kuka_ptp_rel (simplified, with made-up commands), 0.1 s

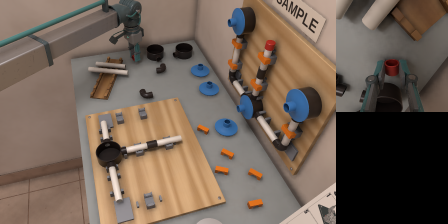R joints -38 86 282 284 0 -84 16, 859 637 881, 2 1 -100, -38 92 0, 24. Torso joints 696. Base. Camera 682 -455 1662, 20 66 -72, 96 -28 1

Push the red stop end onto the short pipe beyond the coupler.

PTP_REL {A1 0.90, A2 0.68, A3 -4.6, A4 -4.6, A5 -0.01, A6 -0.69, A7 -0.12}
GRIP(13.0)
